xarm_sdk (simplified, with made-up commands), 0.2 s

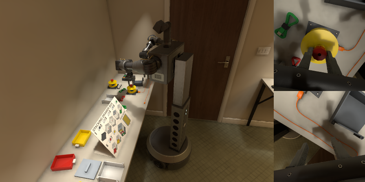R 405 -196 143, 0 0 -100, 93 -36 0, 60. L 508 -14 102, 0 0 -100, -90 -43 -1, 35. Base. Camera -529 1244 1068, 51 -67 -54, -82 -56 -8
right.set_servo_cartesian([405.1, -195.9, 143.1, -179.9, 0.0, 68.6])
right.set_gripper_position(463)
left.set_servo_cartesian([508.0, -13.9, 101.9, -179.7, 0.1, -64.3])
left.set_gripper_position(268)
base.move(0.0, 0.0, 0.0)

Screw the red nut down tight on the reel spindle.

right.set_servo_cartesian([404.8, -196.2, 143.2, -179.9, -0.1, 68.7])
left.set_servo_cartesian([507.3, -14.5, 101.7, -179.7, 0.1, -88.3])
left.set_gripper_position(0)
